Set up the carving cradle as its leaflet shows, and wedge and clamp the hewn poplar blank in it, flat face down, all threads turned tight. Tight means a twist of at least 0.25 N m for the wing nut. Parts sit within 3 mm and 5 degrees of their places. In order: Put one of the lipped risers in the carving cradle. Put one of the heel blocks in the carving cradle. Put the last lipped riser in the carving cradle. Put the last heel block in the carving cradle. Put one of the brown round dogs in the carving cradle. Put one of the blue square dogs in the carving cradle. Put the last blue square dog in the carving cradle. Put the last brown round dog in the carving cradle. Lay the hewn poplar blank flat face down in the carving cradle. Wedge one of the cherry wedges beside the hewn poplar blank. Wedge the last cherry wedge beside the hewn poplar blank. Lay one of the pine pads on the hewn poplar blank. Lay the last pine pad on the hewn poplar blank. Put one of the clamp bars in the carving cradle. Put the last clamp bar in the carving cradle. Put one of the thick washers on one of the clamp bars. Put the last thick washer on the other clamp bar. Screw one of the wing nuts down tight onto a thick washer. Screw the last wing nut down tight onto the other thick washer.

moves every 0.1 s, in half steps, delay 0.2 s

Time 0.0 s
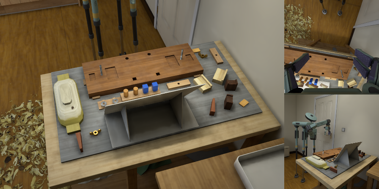C551 R504713580500600500589500545120e423690592

hold
B502502499
B509507496
B518513493
B527520489
B535527485
B542532482
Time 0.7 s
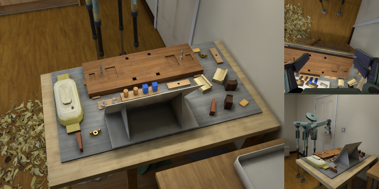C551 R508713577500600500590500544120e426690590

B548536480
B550538479
B553540478
B554541477
B554540477
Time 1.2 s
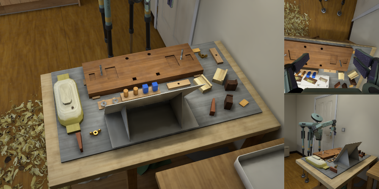C551 R525713559500600500593500538120e443690579

B552538478
B549536479
B542532482
B536528484
B529523488
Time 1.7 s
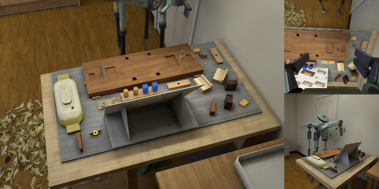C551 R543713537500600500595500530120e463690563

B521516492
B512509495
hold
hold
hold
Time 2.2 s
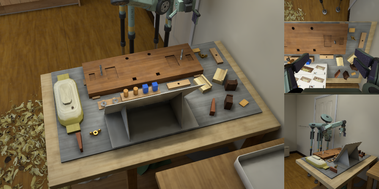C551 R550713527500600500596500527120e473690555

hold
hold
hold
R510514487500512500490
R521530472500526500500
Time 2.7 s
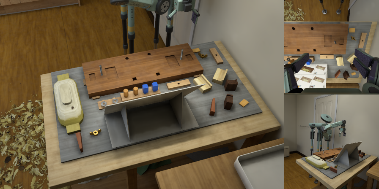C551 R550713527500600500596500527120e472690555

R534550453500544500500
R544562440500556500500e532514463
R551574431500564500500e540522451
R555580425499568498500e545538442
R555580425497572499500e547534447
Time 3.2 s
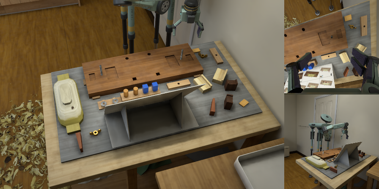C551 R556722519500600500600501499110e477690551

R558580426497572499500
R557580424497572499500e555528455
R555580425497570499500e554548449
R551580431497564499500e552550454
R546580439497556499500e549536466
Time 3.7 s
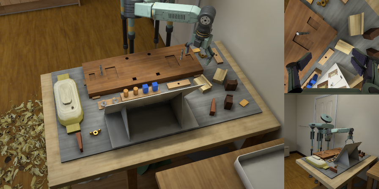C551 R572745497499600501576501435110e491697538

R533572456497542499500e536530476
R522560471497528499500e520524485
R511538485499514498500
R504518494
R500506500
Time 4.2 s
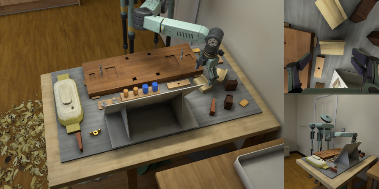C551 R581763485499600501545501411110e502707529

hold
hold
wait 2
R497516499
R496532500499500498500
R496544500
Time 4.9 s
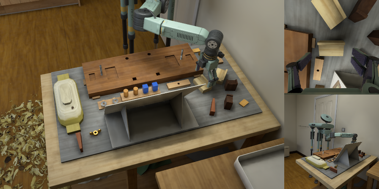C551 R581764485500600500545500411110e502708529

R497544499
R498540501
R500536500
R500520500
hold
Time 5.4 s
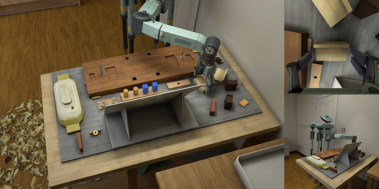C551 R580774485501600500545500411110e500713528

hold
R500500500500500500472
hold
hold
hold
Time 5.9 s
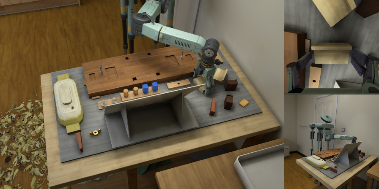C551 R580777485501600500545500411110e500714527

hold
hold
hold
hold
R497480499500500500490
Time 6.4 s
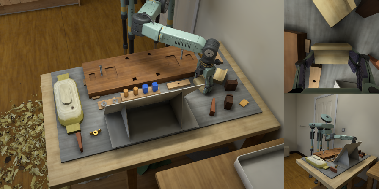C551 R580777485501600500545500411090e500714527

R493458499
R474434500500502500500
R453428502500504500500
R424444510500508500500
R405466521501510502500
R398480547501512502500
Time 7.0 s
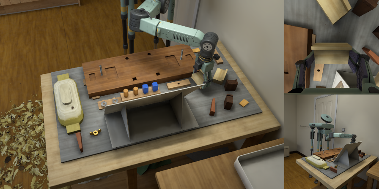C551 R575766485501600500544499410090e496709530

R412484574501512502500
R429488595503512501500
R439492608503510501500e418504563
R446496610503510501500e426524555
R452504603503510501500
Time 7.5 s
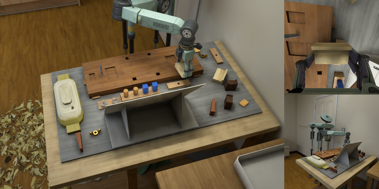C551 R552760499500600499534499406090e474704545

R466516579504508500500
R478528555502506499500
R490524528
R496514510
hold
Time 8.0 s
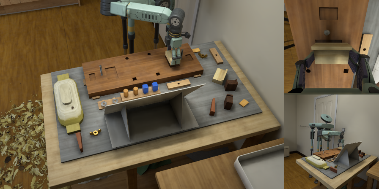C551 R542762522500600499527499404090e459708558

R500502500
hold
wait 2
R502502499
R504506500502500499500
R505508502
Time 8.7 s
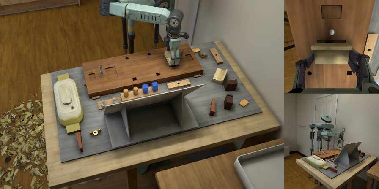C551 R541764523500600500527499404090e458709559

R505510502
R504510500
R503510501
R501510502
R500510500
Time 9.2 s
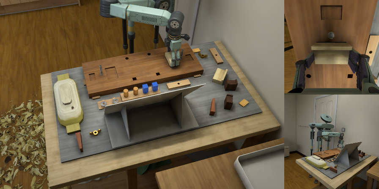C551 R542766523500600500527500404090e458709557

R500510500
R500510500
R500508500
hold
hold
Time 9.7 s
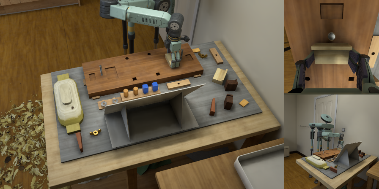C551 R542769524501600500527500404090e458711557

R500500500
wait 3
R500500500500500500510
R500500500500500500508
hold
hold
R500494500
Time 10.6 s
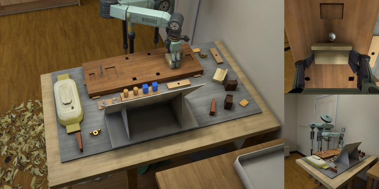C551 R542769524501600500527500404094e458711557

R500478500
R501454497
R508426494
R525412487502502499460
R549420473503506501460
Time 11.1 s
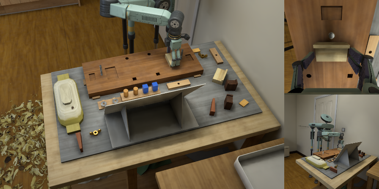C551 R542764523501600500527500404098e458709558

R573440458501508502460
R593464448500510500460e590488425
R604486443500512500466e596508418
R607500440500514500500e601506427
R607506440498514501500
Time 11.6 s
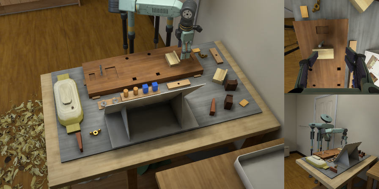C551 R556746516500600501522501402075e473700548

R606506442497512499500
R605508440497512499500
R607508440497512499500
R609510439497514499500
R605510440497514499500
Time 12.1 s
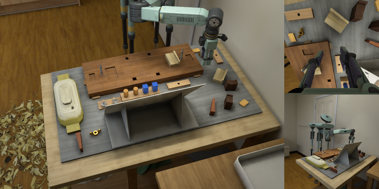C551 R583747500500600502511502401050e500700532

R601516442497512499500
R591524448496510500500
R577536457496508500500
R552548469497506499500
R531548480497504499500
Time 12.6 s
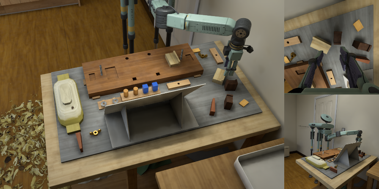C551 R610750486500600502500502400050e531704527

R512534488
R503514497
hold
R500502500
hold
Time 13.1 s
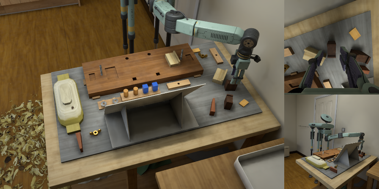C551 R617759481500600501496501400050e540709526

R500502500
hold
hold
hold
R498512501500498500500
R498526501
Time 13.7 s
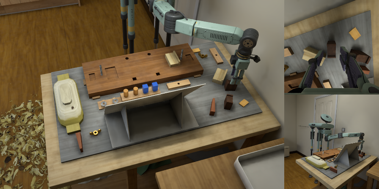C551 R617759481500600500497500400050e540710526

R497536499500498500500
R500538500
R500536500
R500532500
R499518498
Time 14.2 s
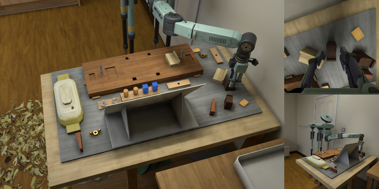C551 R617765481500600500498500400050e538712525

hold
hold
R500500500500500500473
hold
hold
hold
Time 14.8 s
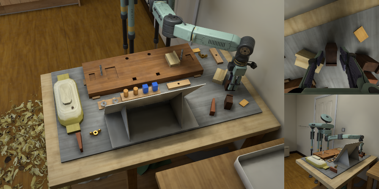C551 R617770481500600500498500400050e538714524

hold
hold
hold
R500500500500500500491
hold
